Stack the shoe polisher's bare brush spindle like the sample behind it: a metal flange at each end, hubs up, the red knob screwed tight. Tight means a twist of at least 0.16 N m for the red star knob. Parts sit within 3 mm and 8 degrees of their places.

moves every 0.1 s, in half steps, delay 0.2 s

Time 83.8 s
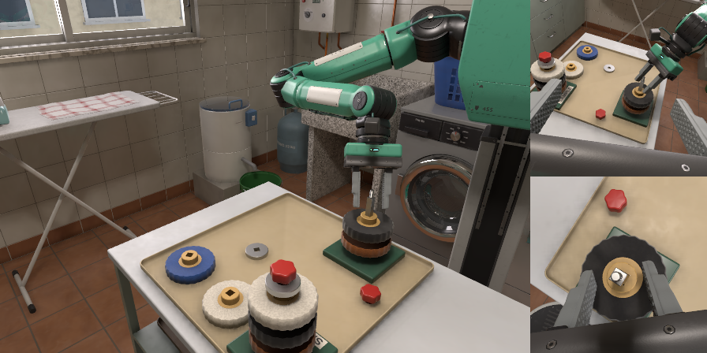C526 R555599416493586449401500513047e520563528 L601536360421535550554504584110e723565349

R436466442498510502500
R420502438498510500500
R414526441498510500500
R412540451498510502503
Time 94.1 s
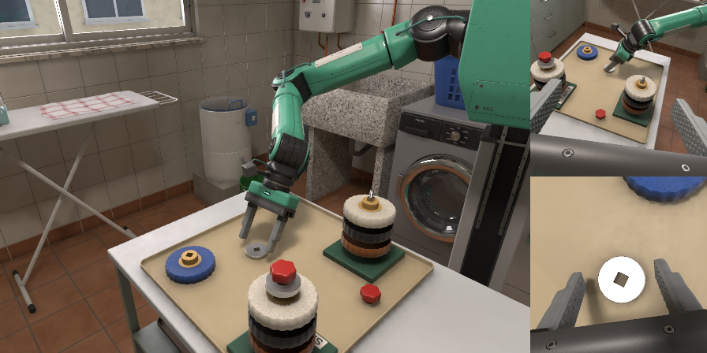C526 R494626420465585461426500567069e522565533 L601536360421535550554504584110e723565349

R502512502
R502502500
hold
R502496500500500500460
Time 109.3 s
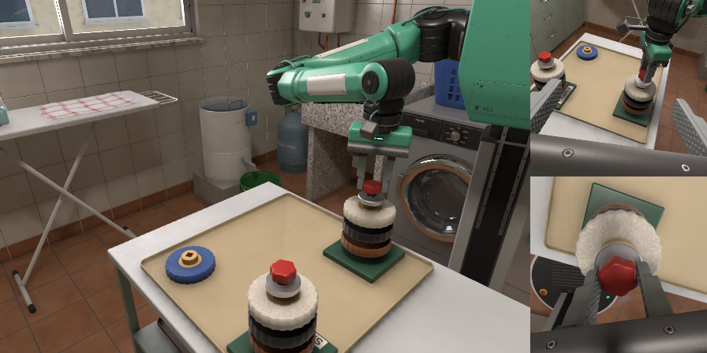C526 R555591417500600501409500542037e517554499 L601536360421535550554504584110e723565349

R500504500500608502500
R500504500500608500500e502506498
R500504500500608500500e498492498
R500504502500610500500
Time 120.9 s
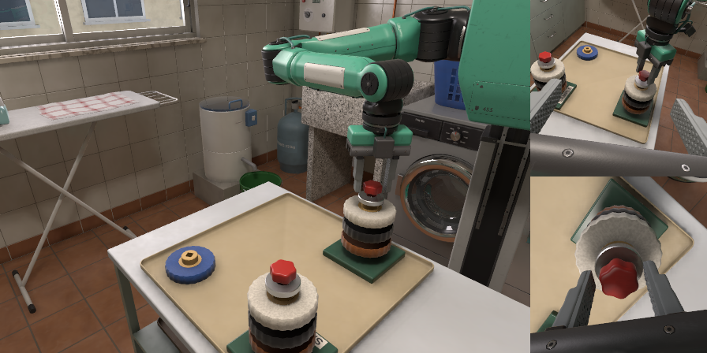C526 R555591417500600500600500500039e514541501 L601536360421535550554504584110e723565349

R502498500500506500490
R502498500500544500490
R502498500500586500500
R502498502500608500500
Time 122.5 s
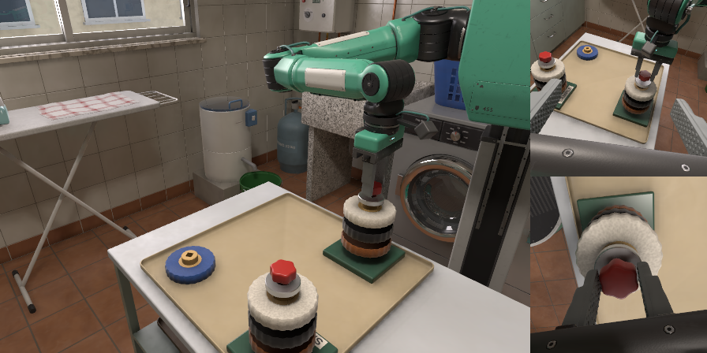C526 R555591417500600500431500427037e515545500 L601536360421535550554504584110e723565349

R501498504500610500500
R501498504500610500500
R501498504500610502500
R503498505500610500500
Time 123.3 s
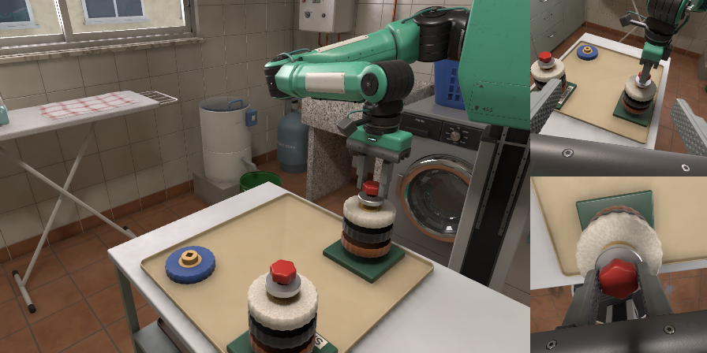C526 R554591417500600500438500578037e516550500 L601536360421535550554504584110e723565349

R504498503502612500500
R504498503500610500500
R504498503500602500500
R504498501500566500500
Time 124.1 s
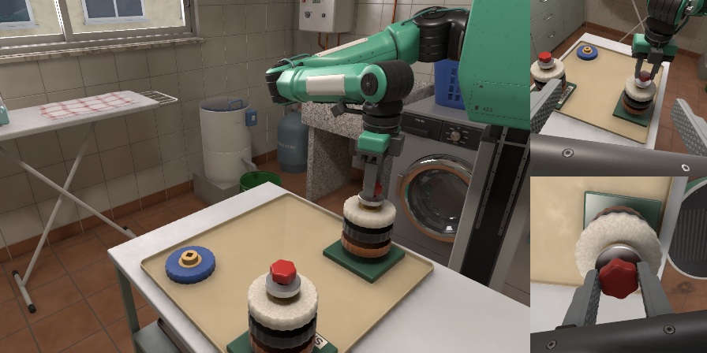C526 R554592417500600500551500586037e517554500 L601536360421535550554504584110e723565349

hold
hold
hold
R500498502500492500500
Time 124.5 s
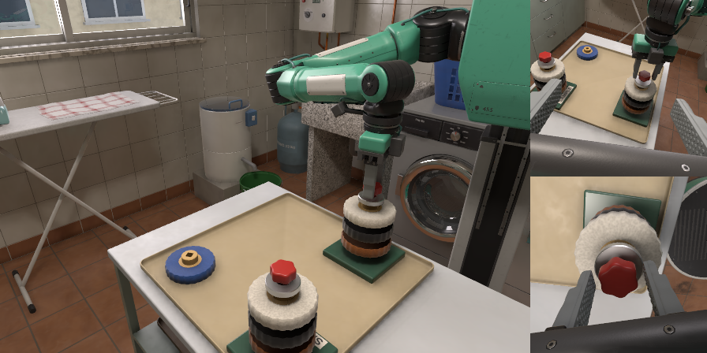C526 R555591417500600500551500586049e517554500 L601536360421535550554504584110e723565349

R500498502500456500500
R502498502500416500500
R502498500500394500500
R502498500500388500500
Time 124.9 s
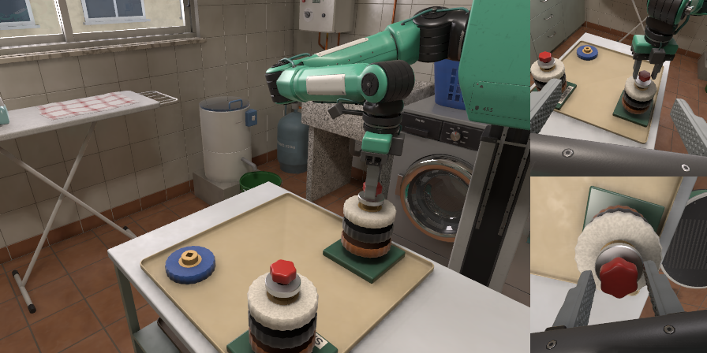C526 R555591417500600500531500595049e516554500 L601536360421535550554504584110e723565349

R502498502500390500500e496484497
R502498502500390500500
R502498502500390500500
R502500502500390500500
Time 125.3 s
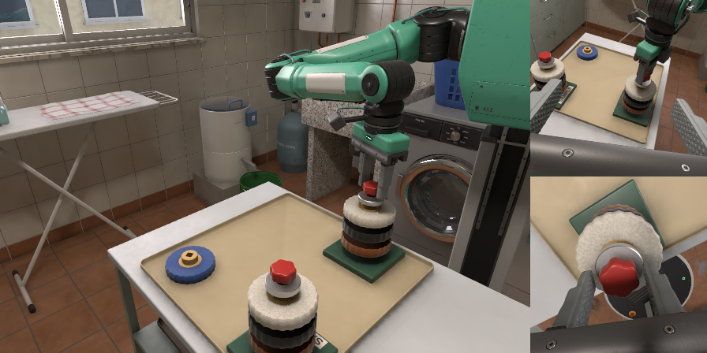C526 R555591417500600500454500589049e516551500 L601536360421535550554504584110e723565349

R502498502500390500500
R502498502500390500500
R502498502500390500500
R502498502500390500500
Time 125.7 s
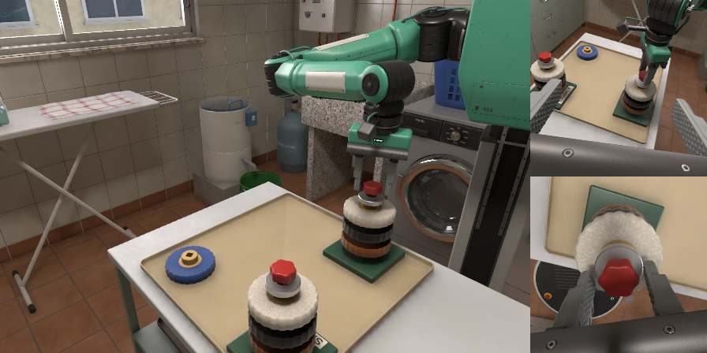C526 R555591417500600500404500528049e515549500 L601536360421535550554504584110e723565349

R502498502500390500500e498486498
R502498502500390500500
R502498502500390500500
R502500502500388500500
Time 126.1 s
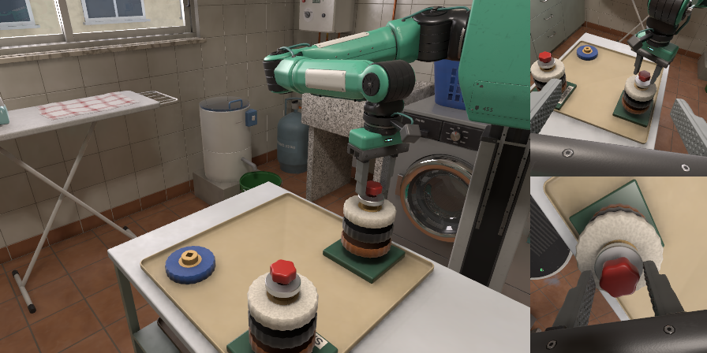C526 R555591417500600500413500451049e515546500 L601536360421535550554504584110e723565349

R502498500500390500500
R502498502500388500500
R500498502500390500500
R500498502500390500500
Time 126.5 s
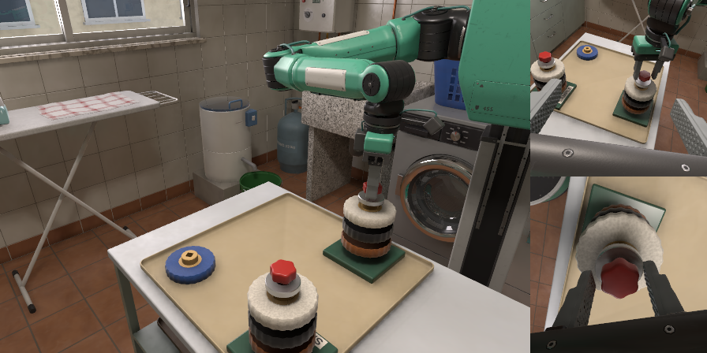C526 R555592417500600500466500406049e514545500 L601536360421535550554504584110e723565349

R500498502500390500500
R502498502500388500500e499486496
R502498502502390500500
R502498500500390500500
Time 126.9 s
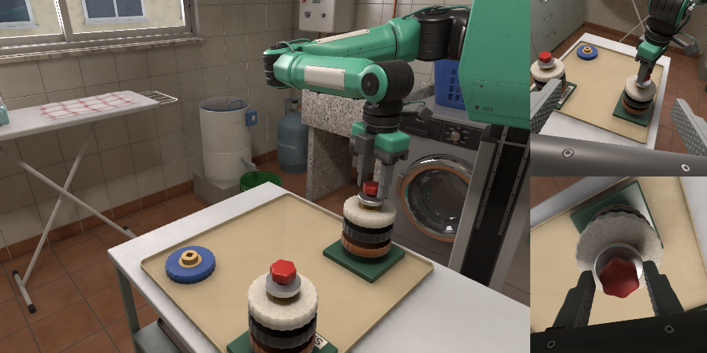C526 R555592417500600499553499415049e514543501 L601536360421535550554504584110e723565349

R502498500500390500500
R500498502500396500500
R500498502500434500500
hold
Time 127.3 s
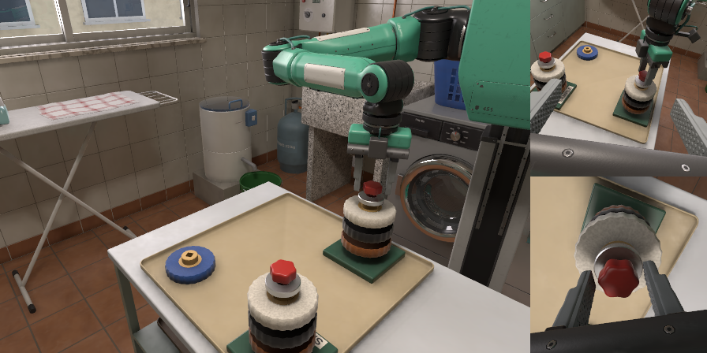C526 R555592417500600500595500470049e514541501 L601536360421535550554504584110e723565349

R502498502500496500500
R502498502500500500460
R502498502500500500460
R502498500500500500460
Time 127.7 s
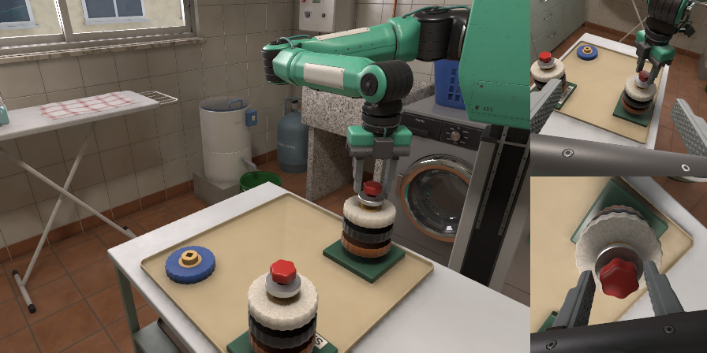C526 R555592417501600500600499500049e514541501 L601536360421535550554504584110e723565349

R502498502500500500490
R502498502500508500490
R502498502500546500490
R502498502500586500500
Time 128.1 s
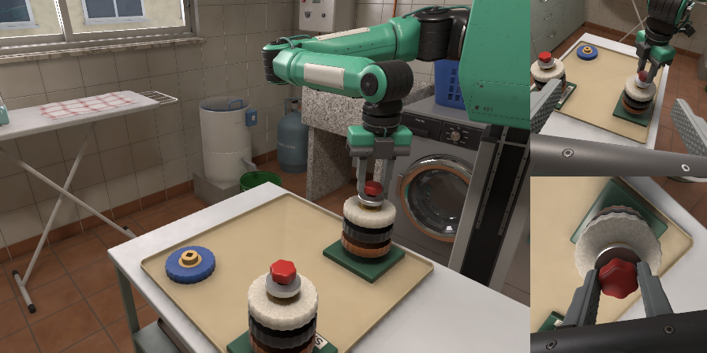C526 R555591417501600500600499499037e514541501 L601536360421535550554504584110e723565349

R502498502500606500500
R502498502500610500500e501500496
R502498502500610500500
R502498502500612500500
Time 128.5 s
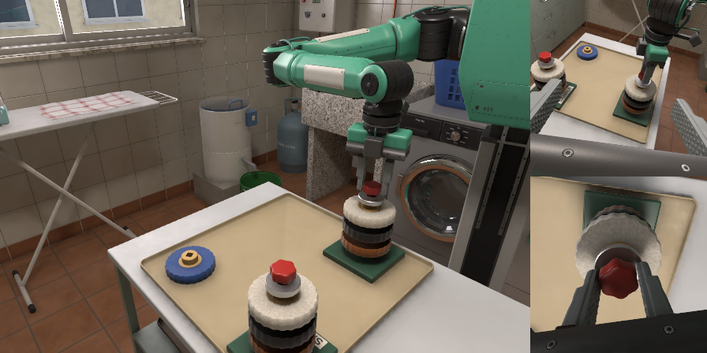C526 R555592417501600500581499442037e514542501 L601536360421535550554504584110e723565349

R502498502500610500500
R502498502500610500500
R502498502500610500500
R502498502500610500500
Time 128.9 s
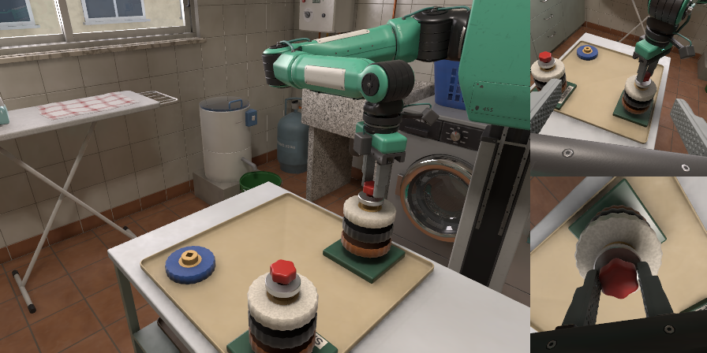C526 R555592417500600499514499401037e514543501 L601536360421535550554504584110e723565349

R502498502500610500500
R502498502500610500500
R501498504500610500500
R501498504500610500500e503506494
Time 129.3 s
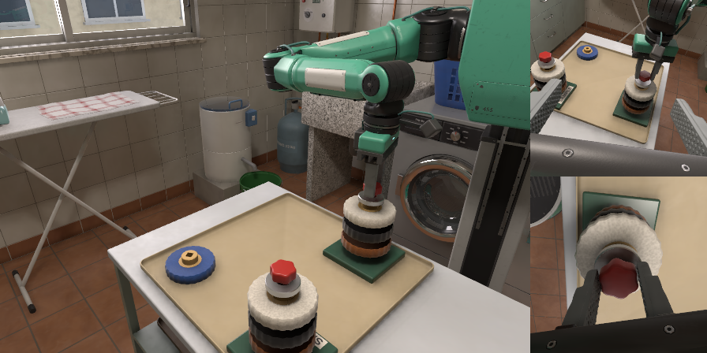C526 R555592417500600500439500421037e514545500 L601536360421535550554504584110e723565349

R501498504500610500500
R502498502500612500500
R502498502500612500500
R502498502500612500500
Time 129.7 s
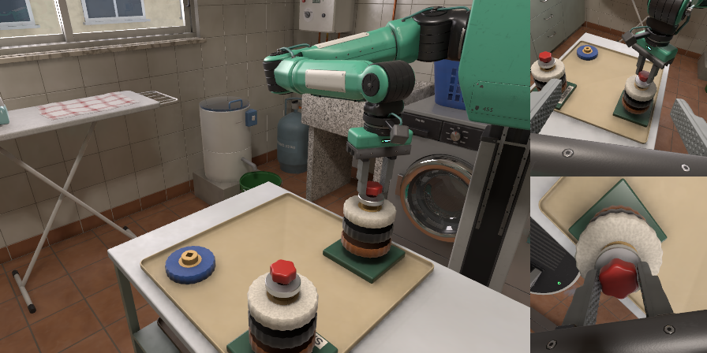C526 R555592417500600500401500489037e515547500 L601536360421535550554504584110e723565349

R504498503500610500500
R504498503500610500500e503508494
R504498503500610500500
R504498503500610500500
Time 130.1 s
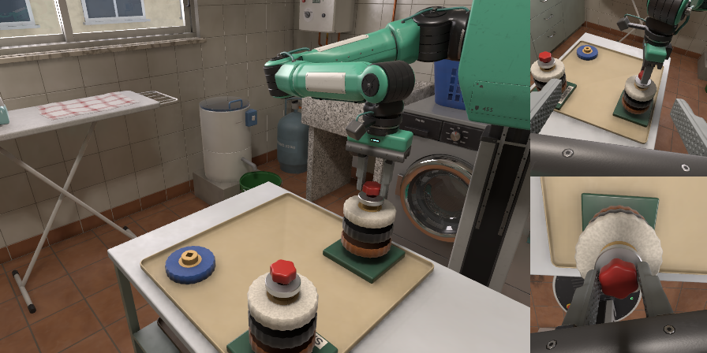C526 R555592417500600500423500564037e515550500 L601536360421535550554504584110e723565349

R504498503500610500500
R504498503500610500500
R504498503500610500500
R504498503500604500500
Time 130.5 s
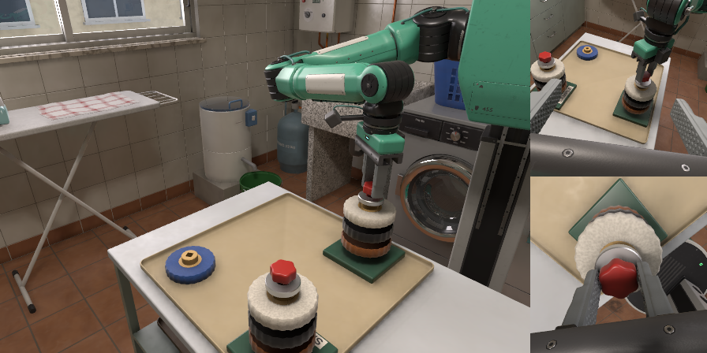C526 R554592417500600501494499600037e516552500 L601536360421535550554504584110e723565349

R504498501500566500500e500502498
R504498501500526500500
hold
hold
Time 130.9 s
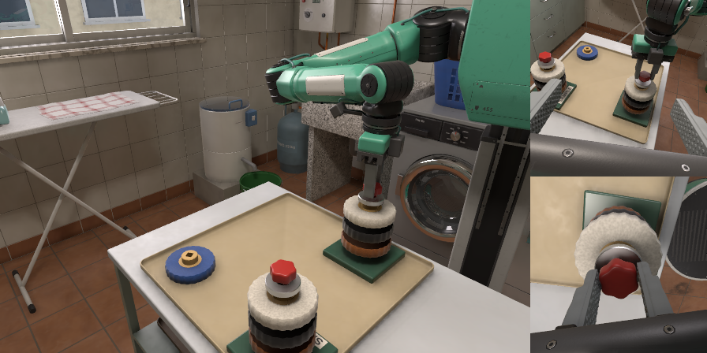C526 R554592417500600501551499586037e517554500 L601536360421535550554504584110e723565349

R504498501500498500512
hold
R502498500
hold
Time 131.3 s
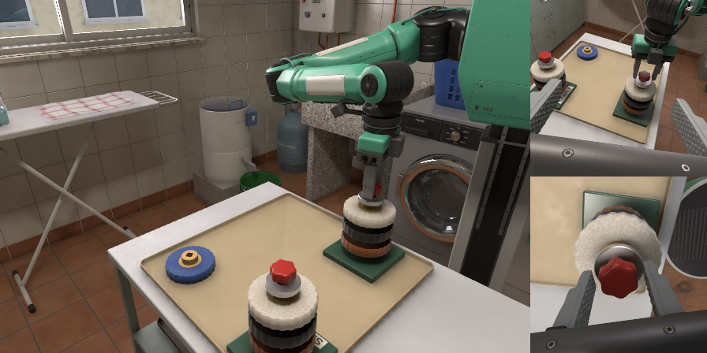C526 R555592417500600501551499586049e516553500 L601536360421535550554504584110e723565349

R500498502498492500500
R502498502498456500500
R502498502500414500500
R502498502500394500500
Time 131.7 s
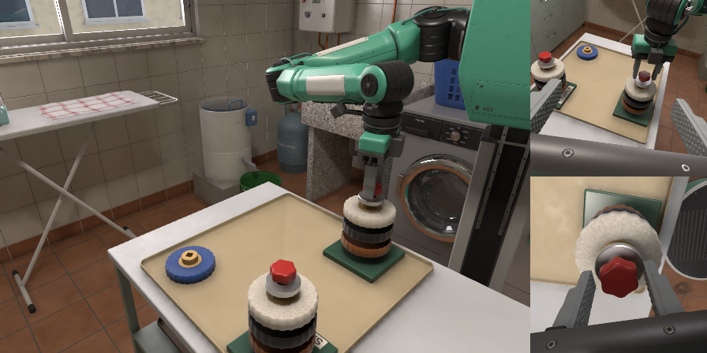C526 R555592417501600500546500589049e516553500 L601536360421535550554504584110e723565349

R502498500500390500500
R502498502500390500500
R502498502500388500500
R502498502500390500500
